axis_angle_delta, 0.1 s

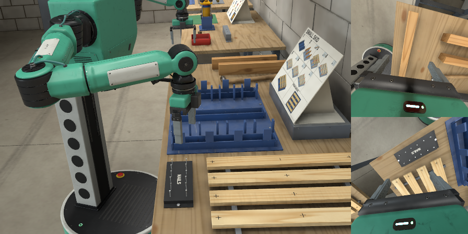R 555 -432 234, 0 0 -100, 0 100 0, 110. L 202 601 196, 0 0 -100, 94 33 0, 110. Base. Camera 875 -1326 749, -33 83 -45, 94 33 -6

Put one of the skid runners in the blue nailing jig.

right position: 0.0 0.0 0.0
left position: -0.9 -0.1 -0.2; rotation: -0.03 -0.58 -0.82 0.9
base: 0.0 0.0 0.0
